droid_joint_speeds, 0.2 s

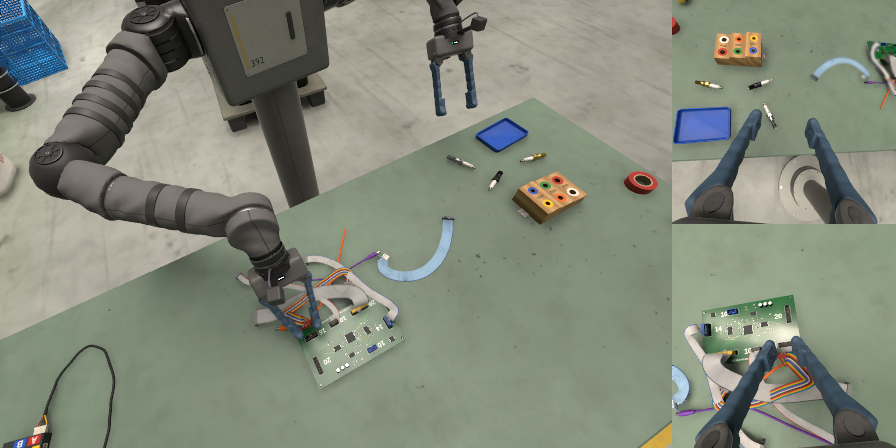R joints 83 46 -95 95 78 -74 -98, 678 -256 55, 51 -1 -86, -5 -100 -2, 24. L joints 126 94 -125 144 -135 72 25, 435 328 169, 60 -17 -78, -22 -97 4, 70. Camera 898 -252 692, -51 22 -83, 51 85 -9

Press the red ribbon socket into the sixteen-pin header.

[-0.07, -0.07, 0.06, -0.27, -0.01, 0.26, -0.41, 0.86, 0.00, 0.01, 0.00, 0.00, 0.00, 0.00, -0.01, 0.44]
